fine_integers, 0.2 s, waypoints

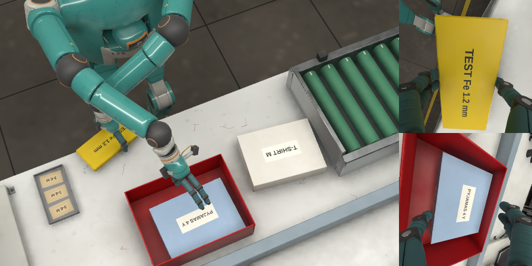R 737 -24 143, 48 16 -86, 82 27 51, 123, tips 0 -71 145, 12 70 147, -12 70 146. L 407 -167 19, 1 0 -100, 94 35 1, 98, tips 0 62 145, 12 -54 147, -12 -54 147. Camera 1338 -212 1767, -42 16 -89, 39 92 -2
73740,-2370,14323,16158,22441,6087,12339,0,-7072,14516,1152,6995,14656,-1152,6960,14621,40661,-16724,1881,17920,25765,127,9810,0,6153,14535,1151,-5366,14696,-1151,-5367,14685

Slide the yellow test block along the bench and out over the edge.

73728,-2364,14351,16155,22440,6089,12282,0,-7075,14510,1152,7047,14643,-1151,6953,14629,40666,-16728,3123,17914,25758,134,10256,0,6454,14535,1151,-5652,14688,-1152,-5652,14678
